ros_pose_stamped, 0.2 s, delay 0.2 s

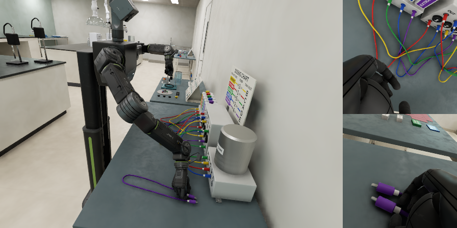R 500 -503 1, 39 -16 -91, -37 -93 0, 8, tips 14 25 90, 15 54 91, 5 36 62, -8 33 56, -18 33 50. L 327 245 366, -26 -91 -32, -43 -18 88, 11, tips 14 -23 91, 14 -56 92, 6 -37 62, -9 -33 55, -18 -33 50. Base. Camera 407 -1061 628, -2 91 -41, 99 6 9
right_pose: {position: {x: 0.5002, y: -0.5029, z: 0.0015}, orientation: {x: 0.959, y: -0.182, z: 0.213, w: 0.042}}
right_gripper: {position: 0.0083}
right_thumb: {thumb_x: 0.0143, thumb_y: 0.0246, thumb_z: 0.0902}
right_index: {index_x: 0.0146, index_y: 0.0545, index_z: 0.0914}
right_middle: {middle_x: 0.0054, middle_y: 0.0365, middle_z: 0.0624}
right_ring: {ring_x: -0.0085, ring_y: 0.0335, ring_z: 0.0558}
right_little: {little_x: -0.0182, little_y: 0.0329, little_z: 0.0498}
left_pose: {position: {x: 0.3274, y: 0.2455, z: 0.3663}, orientation: {x: 0.768, y: -0.261, z: 0.027, w: 0.584}}
left_gripper: {position: 0.0112}
left_thumb: {thumb_x: 0.0142, thumb_y: -0.0227, thumb_z: 0.0909}
left_index: {index_x: 0.0144, index_y: -0.0561, index_z: 0.0918}
left_middle: {middle_x: 0.0057, middle_y: -0.0369, middle_z: 0.0620}
left_ring: {ring_x: -0.0086, ring_y: -0.0335, ring_z: 0.0552}
left_little: {little_x: -0.0181, little_y: -0.0327, little_z: 0.0499}
base: {forward: 0.0000, left: 0.0000, turn_left: 0.000}

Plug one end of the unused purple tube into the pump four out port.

right_pose: {position: {x: 0.4999, y: -0.5026, z: -0.0018}, orientation: {x: 0.959, y: -0.182, z: 0.213, w: 0.041}}
right_gripper: {position: 0.0062}
right_thumb: {thumb_x: 0.0145, thumb_y: 0.0256, thumb_z: 0.0898}
right_index: {index_x: 0.0151, index_y: 0.0513, index_z: 0.0903}
right_middle: {middle_x: 0.0054, middle_y: 0.0367, middle_z: 0.0620}
right_little: {little_x: -0.0180, little_y: 0.0328, little_z: 0.0495}
left_pose: {position: {x: 0.3274, y: 0.2454, z: 0.3663}, orientation: {x: 0.768, y: -0.261, z: 0.027, w: 0.584}}
left_gripper: {position: 0.0117}
left_thumb: {thumb_x: 0.0141, thumb_y: -0.0227, thumb_z: 0.0909}
left_index: {index_x: 0.0139, index_y: -0.0566, index_z: 0.0920}
left_middle: {middle_x: 0.0057, middle_y: -0.0362, middle_z: 0.0617}
left_ring: {ring_x: -0.0089, ring_y: -0.0338, ring_z: 0.0551}
left_little: {little_x: -0.0179, little_y: -0.0327, little_z: 0.0500}
base: {forward: 0.0001, left: 0.0000, turn_left: 0.000}
